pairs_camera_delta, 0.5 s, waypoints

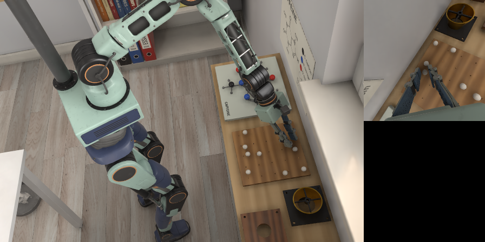R 377 62 1374, 51 72 47, -64 69 -35, 24. Base. Camera 1260, -16 -56 -81

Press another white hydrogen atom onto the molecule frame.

position x=+3 y=+6 z=+9 rotation rx=+0.1 ry=+0.0 rz=-0.1 | base forward=+0 left=+0 turn_left=+0.0
